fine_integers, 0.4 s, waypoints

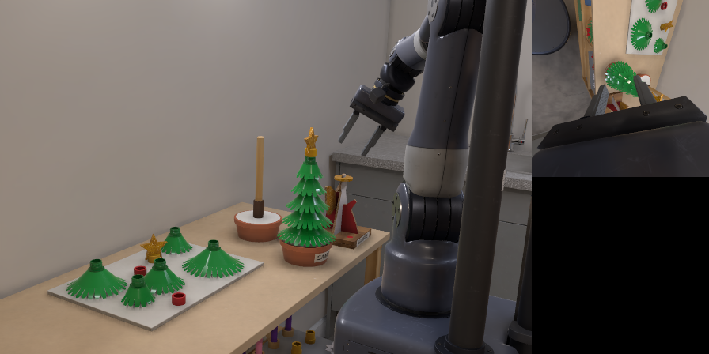R 296 -195 336, 47 6 -88, 80 38 46, 48. Base. Camera -239 1067 588, 50 -83 -24, -85 -52 3
29556,-19538,33628,14998,22808,4568,4831,0,0,0

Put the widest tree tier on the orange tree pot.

33784,-15969,32894,8402,25802,2451,4831,7,23,1
